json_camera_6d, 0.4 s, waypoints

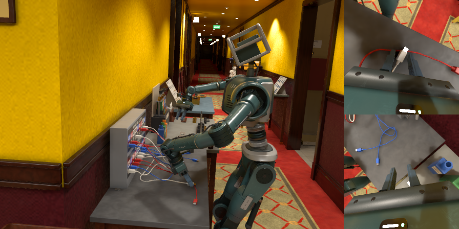R 50 24 2139, -36 88 -29, -81 -15 56, 29. L 87 324 1535, 50 83 24, 12 21 -97, 33. Base. Camera 645, 4 -98 -20
{"right": {"position": [0.050, 0.024, 2.139], "rotation": [-0.452, -0.442, -0.775, -0.814, -0.150, 0.561], "gripper": 0.029}, "left": {"position": [0.087, 0.324, 1.535], "rotation": [0.857, -0.516, -0.008, 0.116, 0.207, -0.972], "gripper": 0.033}, "base": [0.000, 0.000, 0.000]}

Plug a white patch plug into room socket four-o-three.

{"right": {"position": [0.050, 0.024, 2.139], "rotation": [-0.452, -0.442, -0.775, -0.814, -0.150, 0.561], "gripper": 0.029}, "left": {"position": [0.085, 0.326, 1.535], "rotation": [0.857, -0.516, -0.008, 0.116, 0.207, -0.971], "gripper": 0.000}, "base": [0.000, 0.000, 0.000]}
